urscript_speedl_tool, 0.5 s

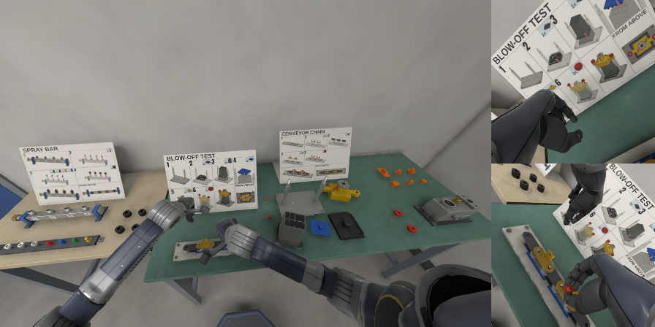R -76 647 266, 1 100 -2, -51 2 86, 7, tips 15 35 124, 24 57 125, 6 56 126, -10 42 56, -22 42 51. L -221 624 355, 0 100 0, 11 0 -99, 5, tips 15 -32 124, 15 -62 125, 6 -43 74, -10 -40 66, -21 -40 59. Base. Camera 735, 0 67 74, 100 0 0

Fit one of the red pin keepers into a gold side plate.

speedl(in_tool([0.010, 0.022, 0.035, 0.00, 0.00, 0.01]), a=5) # right
rq_move(255) # right
set_thumb([0.000, 0.000, 0.000]) # right
set_index([0.000, 0.000, 0.000]) # right
set_middle([0.000, 0.000, 0.000]) # right
set_ring([0.000, 0.000, 0.000]) # right
set_little([0.000, 0.000, 0.000]) # right
speedl(in_tool([0.000, 0.000, 0.000, 0.00, 0.00, 0.00]), a=5) # left
rq_move(240) # left
set_thumb([0.000, 0.000, 0.000]) # left
set_index([0.000, 0.000, 0.000]) # left
set_middle([0.000, 0.000, 0.000]) # left
set_ring([0.000, 0.000, 0.000]) # left
set_little([0.000, 0.000, 0.000]) # left
set_base([0.000, 0.000, 0.000])
